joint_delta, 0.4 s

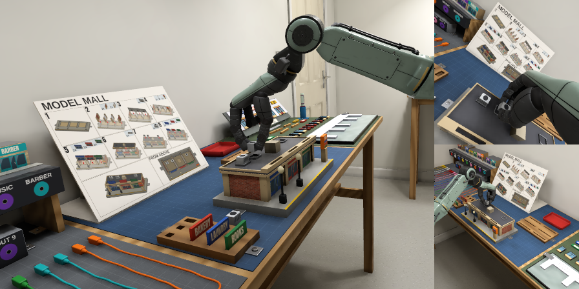R joints 5 9 108 -10 -80 14, 626 -65 118, 3 -2 -100, 94 -35 3, 14, tips 20 39 149, 31 72 150, 8 72 150, -13 51 69. Torso joints 756. Base. Camera 523 670 281, 24 -95 -21, -97 -23 -10

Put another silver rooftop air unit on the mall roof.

R496488486487532512486t501508498i499497499m500496499r500500500 B500500500
